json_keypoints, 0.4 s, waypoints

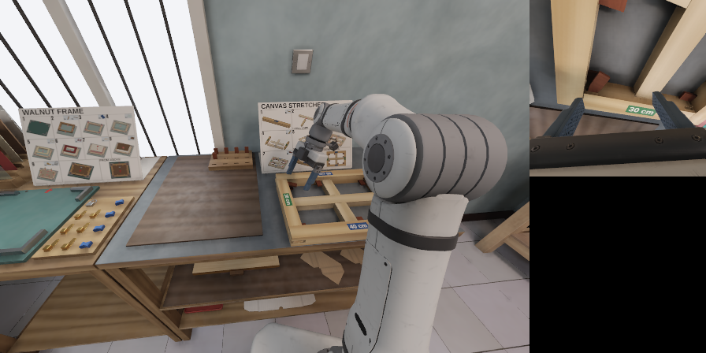R 526 140 76, -22 29 -93, -79 -61 0, 94. Base. Camera 9 166 461, 79 15 -60, 18 -98 0
{"arm": {"points": [553.0, 104.8, 187.9, 571.0, 174.8, 76.5, 481.3, 104.8, 76.1]}, "base": [0.0, 0.0, 0.000]}

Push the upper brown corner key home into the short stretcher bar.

{"arm": {"points": [541.9, 148.4, 193.4, 539.6, 213.2, 76.5, 495.7, 103.9, 76.1]}, "base": [0.1, 0.0, 0.000]}
